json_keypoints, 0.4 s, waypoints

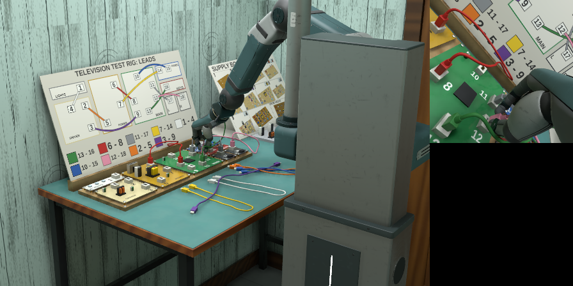R 188 670 57, 14 8 -99, 3 100 9, 0, tips 15 38 123, 15 62 125, 6 44 63. Base. Camera -1268 -561 698, 74 60 -31, 63 -78 0
{"arm": {"points": [171.0, 659.6, 175.0, 188.0, 659.5, 55.8, 188.7, 679.6, 57.6], "thumb": [15.2, 38.0, 123.4], "index": [15.4, 62.1, 124.6], "middle": [6.2, 44.2, 62.8]}, "base": [0.0, 0.0, 0.000]}

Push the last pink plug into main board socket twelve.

{"arm": {"points": [174.1, 659.6, 171.3, 188.2, 659.8, 51.8, 189.4, 679.7, 53.6], "thumb": [16.5, 48.7, 119.7], "index": [17.6, 52.4, 121.1], "middle": [6.2, 44.2, 62.7]}}
